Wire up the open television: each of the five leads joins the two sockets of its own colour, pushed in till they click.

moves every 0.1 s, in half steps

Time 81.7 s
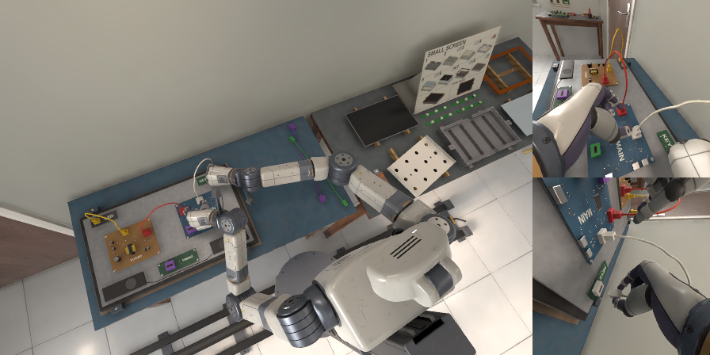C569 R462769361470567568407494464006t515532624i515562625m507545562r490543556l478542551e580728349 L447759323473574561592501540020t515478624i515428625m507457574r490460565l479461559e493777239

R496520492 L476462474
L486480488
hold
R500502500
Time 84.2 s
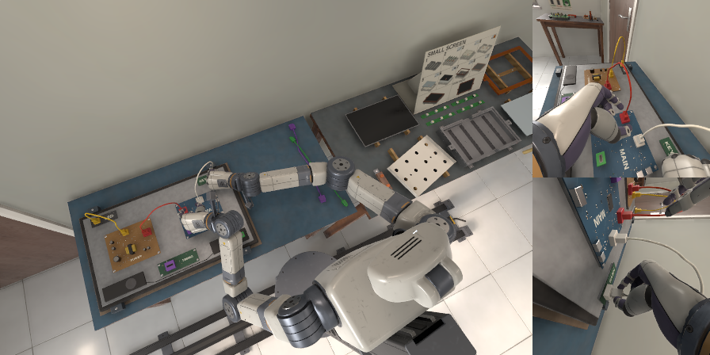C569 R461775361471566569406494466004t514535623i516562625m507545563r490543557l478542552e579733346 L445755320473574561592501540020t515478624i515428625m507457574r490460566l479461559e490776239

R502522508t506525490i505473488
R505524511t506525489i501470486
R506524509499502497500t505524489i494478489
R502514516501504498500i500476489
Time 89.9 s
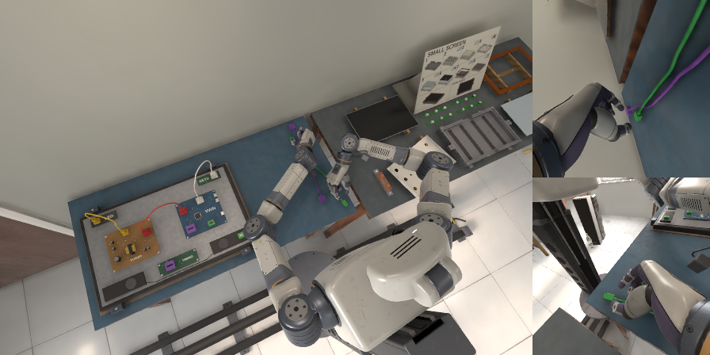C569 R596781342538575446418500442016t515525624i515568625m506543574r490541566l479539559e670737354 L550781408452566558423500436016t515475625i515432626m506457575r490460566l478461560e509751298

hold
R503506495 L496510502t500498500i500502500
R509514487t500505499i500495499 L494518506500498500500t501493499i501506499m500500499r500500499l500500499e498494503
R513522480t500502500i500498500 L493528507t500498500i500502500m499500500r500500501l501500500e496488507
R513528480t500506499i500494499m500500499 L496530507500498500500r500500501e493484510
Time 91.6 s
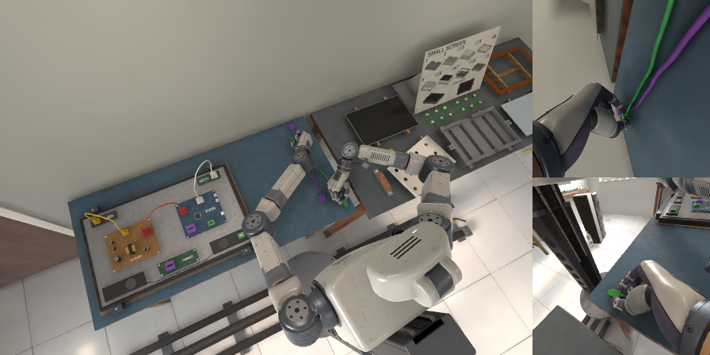C569 R598789338538575446418500442003t516533624i516559625m506543573r490541564l479539558e672739352 L548789410451566558424500435002t515465624i518440626m507457571r490460563l479461557e507747300

Rt500508498i501494498m500500497r500500497l501501497 Lm500500497r500500497l500500498
Rm500500497 Lm500500497r500500497l500500498
Rm500500497r500500497
Ri501492498m500500497r500501497l500500498 Lm500500497r500499497l500499498
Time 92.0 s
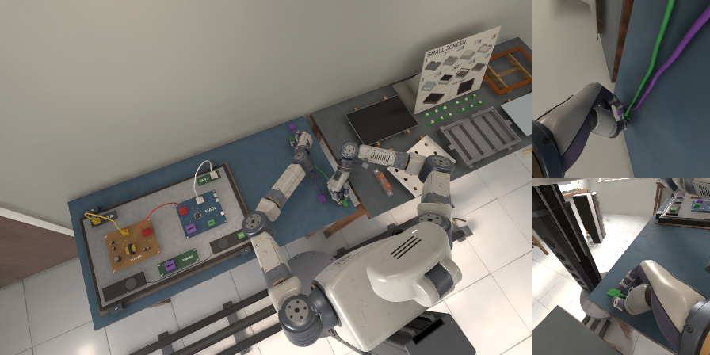C569 R598789338538575446418500442003t516533624i516560625m506544569r490541560l479540555e672739352 L548789410451566558424500435002t514465624i518440626m507456567r490460559l479460554e507747300

hold
R500496500m500500497r500501497l500500498 L500498500
R499492502 L501492498t503481493m500499498r500499499l500499499e492488504
R499482502i501492497m500500497r500501498l500501499 L501478498500498500500e486478507
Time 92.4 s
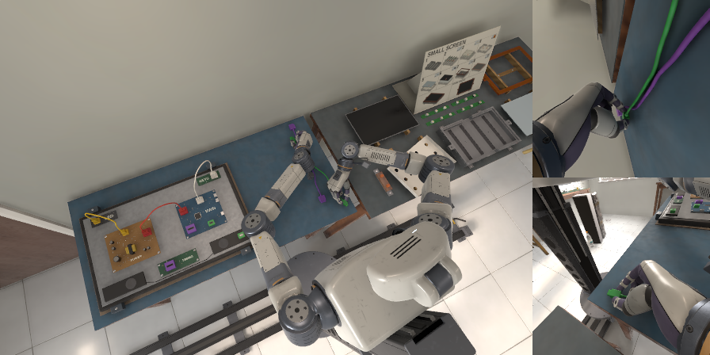C569 R598788338538575446418500442003t516533624i516560625m507544565r490542557l479540552e672739352 L549788409451566557424500435002t514465624i519440626m507456564r490459557l478459552e507747300

R498470503503502502500 L502460497502496497500e479468513
R496462502509502504500 L503448495502490489500m500499499r499499499l500499499e476464510
R495454504513502506500m500501499r499501499l500501499 L501436496505484479500e479474505
R493452507517502507500 L496438495507474471500e488496497
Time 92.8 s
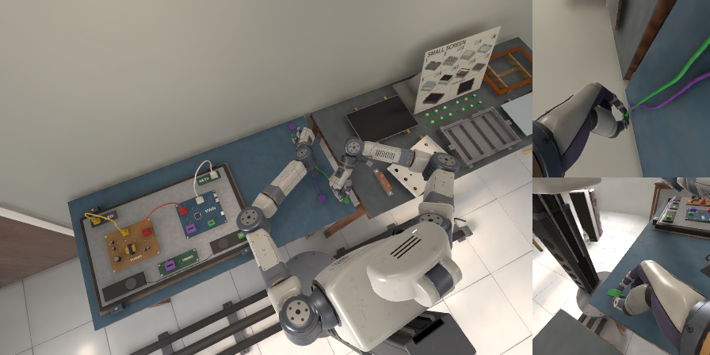C569 R597781339535580451417502444004t516533624i516559625m507544563r490543556l478541551e674735352 L549778409453569555430509429002t514465624i519440626m507455563r490458556l478458551e502741302

R492450512520502509500 L490444493508466462500
R487454515524502511500 L481456492510460456500
R485458519527504513500 L472466495511456455500
R480466523527504513500 L465476495512454457500
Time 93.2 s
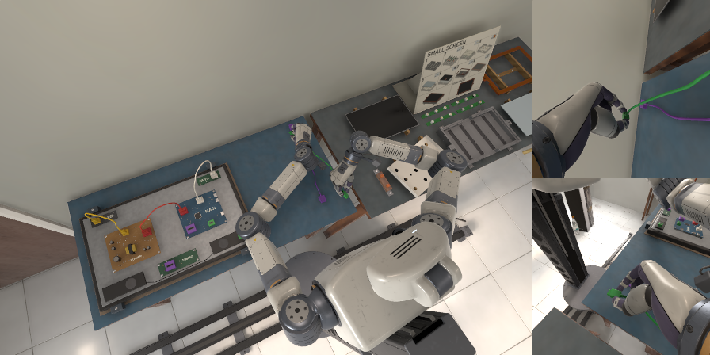C569 R594772343528589465416505446004t516533624i516559625m507545563r490543556l478542551e677730353 L545770407461578548458531415002t514465624i519440626m507455563r490458556l478458551e502746299

R477470528528504512500 L463480494511452459500
R474474531527504513500 L461482493508450460500e517524490
R473474533529504515500 L461482493507450461500e507504500
R476476532529504515500 L461482493506448463500e497486508
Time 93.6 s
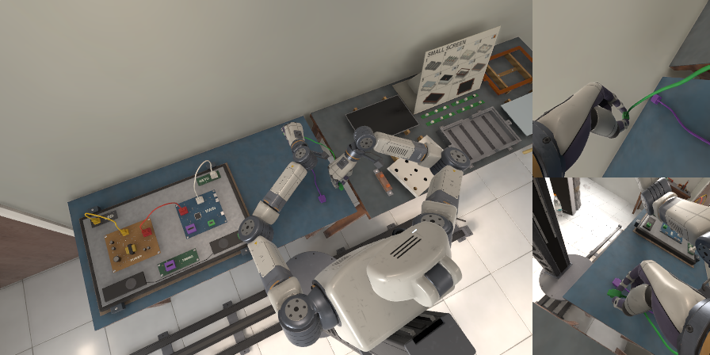C569 R589767350518597482414507449004t516533624i516559625m507545563r490543556l478542551e678727354 L538766405469586541499542409002t514465624i519440626m507455563r490458556l478458551e505750297

R476476532529506515500 L461480493507446464500e497478515
R474478531526506515500 L460482495505446465500e497470519
R475478529526504515500 L462482496503446466500e492456526
R473480525524504514500 L462484489502446468500e489454524
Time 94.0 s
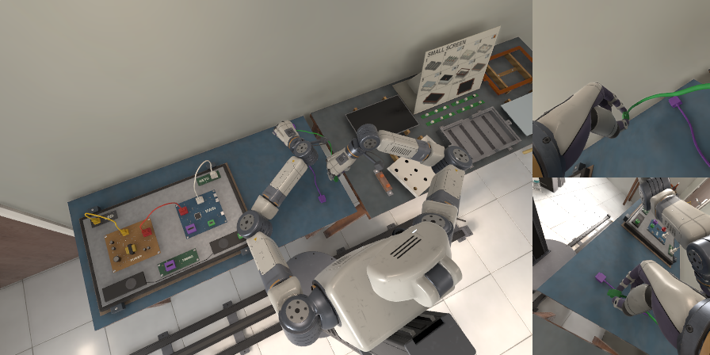C569 R584763356508600500412507454004t516533624i516559625m507545563r490543556l478542551e678725354 L530763404476591533541541418002t514465624i519440626m507455563r490458556l478458551e503745300

R469482520524504514500 L462484477505446472500e493472514
R462486510523504513500 L461490457505450475500e493502496
R454490500521502512500 L462494438507456478500e486524478
R447494493519502511500 L459500417508460484500e474536463
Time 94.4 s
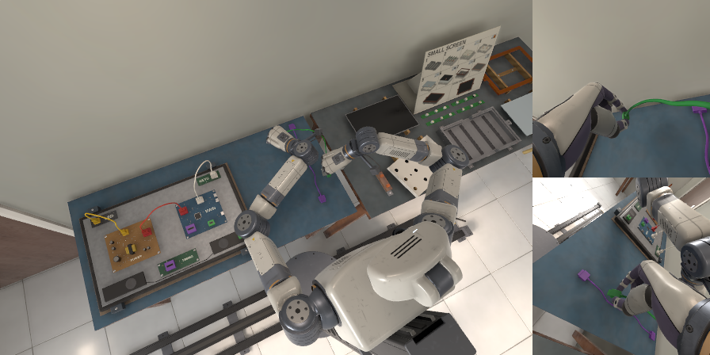C569 R575760359500599515410507457004t516533624i516559625m507545563r490543556l478542551e676725355 L523761394482593531571534439002t514465624i519440626m507455563r490458556l478458551e501743300

R441498487518502512500 L462502399511462488500e466544453
R436498481518504512500 L460504391512464489500e462546445
R431500478520504513500 L460506391514466490500e464544442
R425500476523502513500 L454506392514466490500e465542438
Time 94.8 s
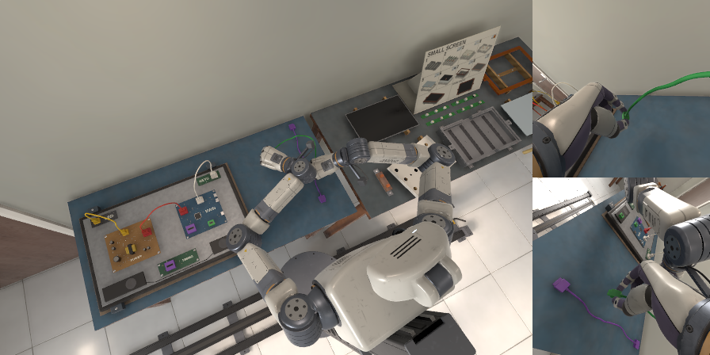C569 R564760356493596526409505459004t516533624i516559625m507545563r490543556l478542551e667730359 L516761376481592534585533459002t514465624i519440626m507455563r490458556l478458551e494752290

R422500476523502513500 L449506396514466490500e474548432
R420500475522502515500 L444506397514468490500e510578417
R422500476522504515500 L440508399515468488500e545598405
R422500476523504516500 L436510399515466488500e553594400
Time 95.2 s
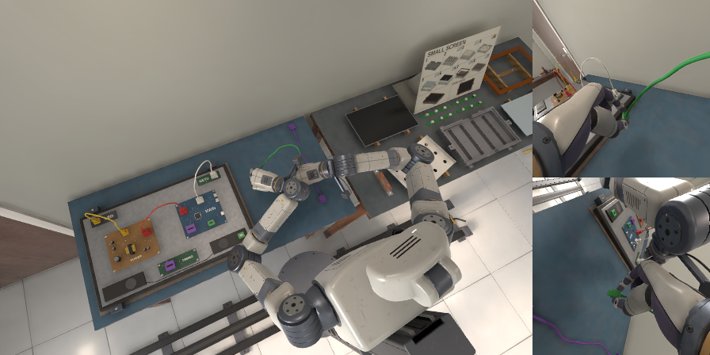C569 R546760352484589542408502462004t516533624i516559625m507545563r490543556l478542551e653736362 L504762354480589540595528485002t514465624i519440626m507455563r490458556l478458551e494766274

R422500476523502516500 L433508399517466490500e542570405
R422502476522502515500t500510497 L434508400517468490500e536558406
R422502476522502515500t500509498i501493498 L434508400518468491500e544552406
R424500477520502516500 L433508402518468491500e539542406
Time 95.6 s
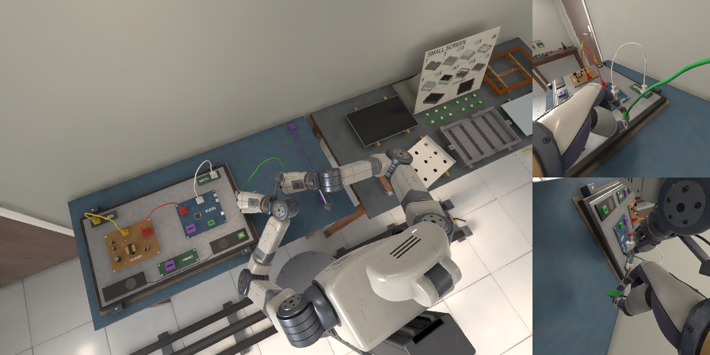C569 R530759347477580555407498463004t515533624i516560625m507545563r490543556l478542551e637743361 L491764334478586547597520510002t514465624i519440626m507455563r490458556l478458551e503778255

R431500480519502515500t501508498 L429506404519470489500e543534411
R442502483517502511500t501509497i501491497 L425506411522470488500e536526414
R451502484515502510500t501508497i501492497 L420508418522472488500e540520423
R460500488512500508500 L417508430521474490500e535514437
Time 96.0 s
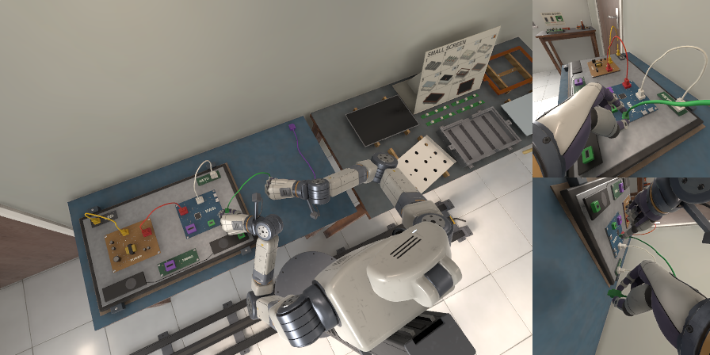C569 R519759345472572563407495464004t515533624i516560625m507545563r490543556l478542551e625748358 L478765319475581553595510529002t514465624i519441626m507455563r490458556l478458551e510784238

R470500492510500507500 L420514444518476491500e525508449
R481500497 L433518460517480492500e512502460
L447520474512486493500
L467520488507490497500
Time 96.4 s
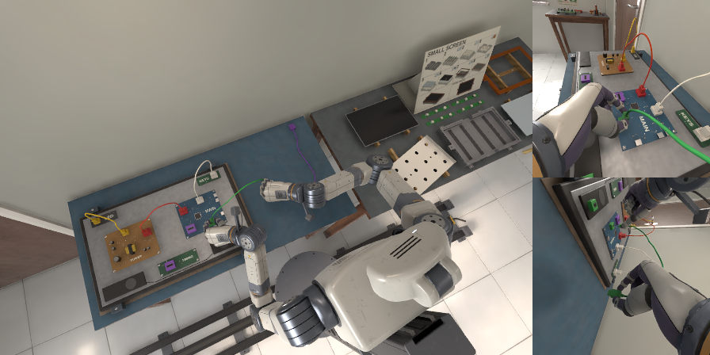C569 R515759344470569566407494464004t515533624i516560625m507545563r490543556l478542551e621749357 L463768310473576559590499543002t513465624i519441626m507455563r490458556l478458551e514785230

L485516497
L497512501
L500506500500500500500
hold
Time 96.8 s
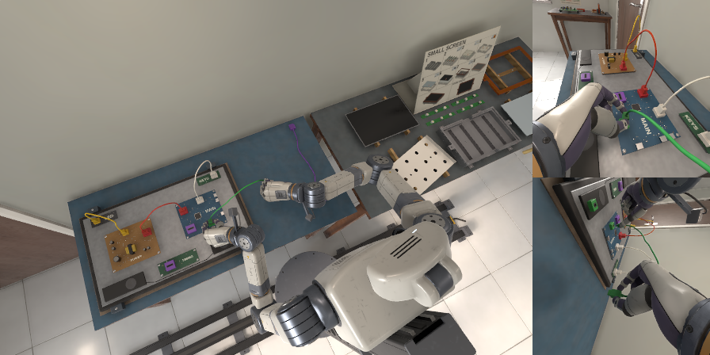C569 R515759344470569566407494464004t515533624i516560625m507545563r490543556l478542551e621749357 L462770310472575559590499544002t513465624i519441626m507455563r490458556l478458551e515785228

hold
hold
L502500501502492497500
L502502501504484491500e494500520
L501504503505480489500e483496522
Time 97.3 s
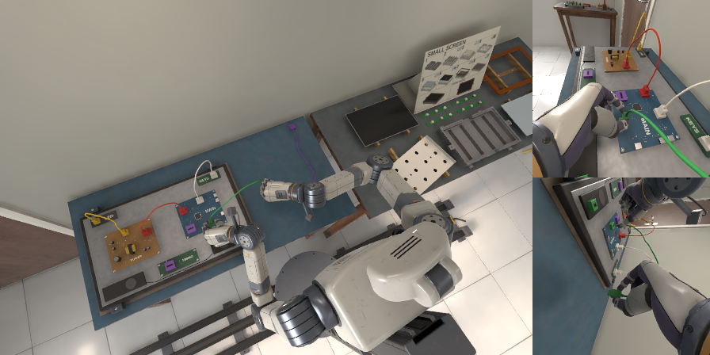C569 R515759344470569566407494464004t515533624i516560625m507545563r490543556l478542551e621749357 L462770310470575559587495550002t513465624i519441626m507455563r490458556l478458551e515785230

L499504502505480489500
hold
L500502500
hold
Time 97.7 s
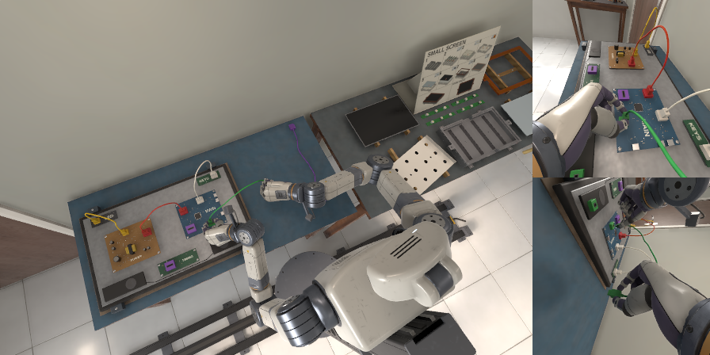C569 R515759344470569566407494464004t515533624i516560625m507545563r490543556l478542551e621749357 L462771310469575558582491556002t513465624i519441626m507455563r490458556l478458551e514785233

hold
hold
L500504500
L500508500
L501508498
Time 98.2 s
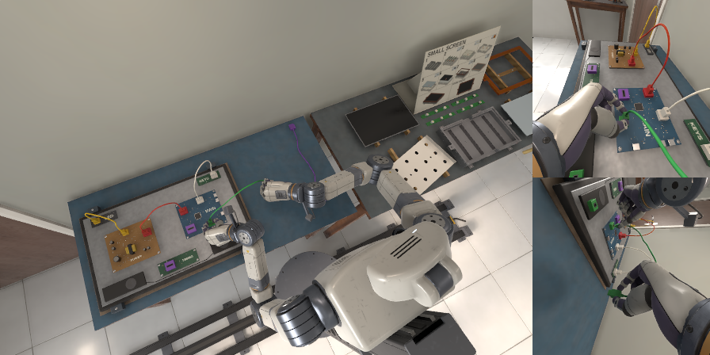C569 R515759344470569566407494464004t515533624i516560625m507545563r490543556l478542551e621749357 L462772310469575558583491556002t513465624i519441626m507455563r490458556l478458551e514785233

L500508500500498500500e498500496
L500506500
L500506500
L500506500
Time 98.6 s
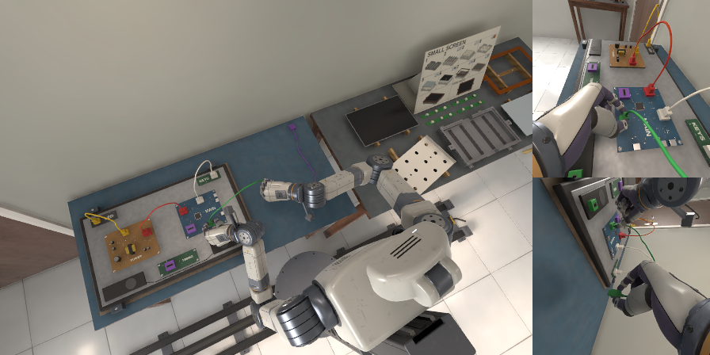C569 R515759344470569566407494464004t515533624i516560625m507545563r490543556l478542551e621749357 L462773310469575558582491556002t513465624i519441626m507455563r490458556l478458551e514785232

L500506500
hold
L500504500
hold
hold
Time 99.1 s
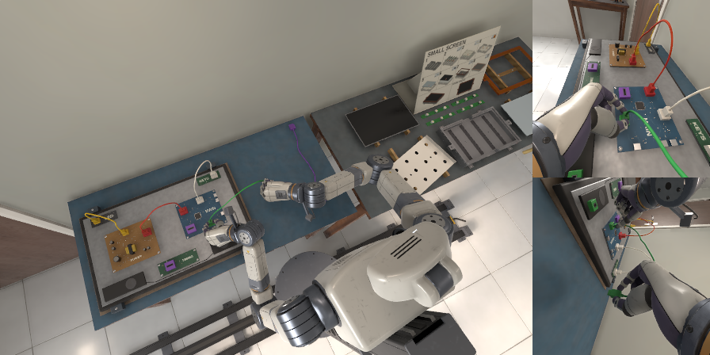C569 R515759344470569566407494464004t515533624i516560625m507545563r490543556l478542551e621749357 L462774310469575558582491556002t514465624i519441626m507455563r490458556l478458551e514785231

hold
L502508501498502499500t506473488i502528486r500499500
L501512503t506471487i503530485
L501514503500504500500t506471487
L501518503
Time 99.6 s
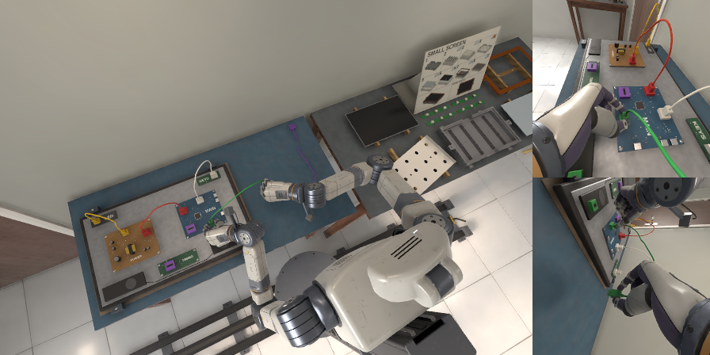C569 R515759343470569566407494464004t515533624i516560625m507545563r490543556l478542551e621749357 L462774310469575558583491555002t514465624i516441625m507455563r490457556l478458551e515785231

L501520503499504497500
L501524503498504496500
L501528506498504496500
L501528506497504498500
